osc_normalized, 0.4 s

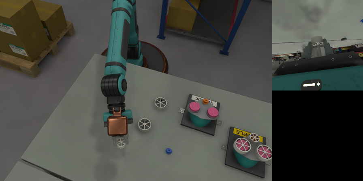R 903 69 72, 70 19 -69, -26 96 0, 36. Camera 1244 164 884, -59 -6 -80, -11 99 0

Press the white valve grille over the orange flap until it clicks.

[-0.314, 0.471, 0.105, -0.003, -0.002, 0.008, 0.53]
